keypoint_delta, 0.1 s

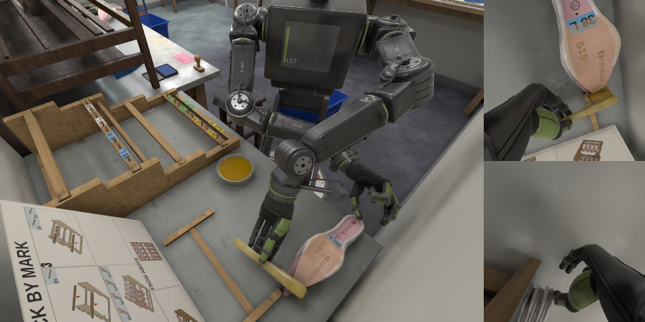R 316 534 288, -23 27 -93, 96 -10 -27, 40, tips 14 19 124, 23 74 125, 6 75 125, -10 40 66, -21 39 60. L 44 518 185, -47 36 -81, -21 -93 -29, 4, tips 14 -39 124, 21 -57 127, 2 -59 125, -13 -60 121, -28 -65 110. Base. Camera 1387, -1 75 67, 100 1 0

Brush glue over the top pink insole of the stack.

R498503499496502502504501499t507497500i500500500m500500500r500500500l500500500 L498484498501505501499497499t504482493i500506498m501504499r500507498l500500500 B500500500
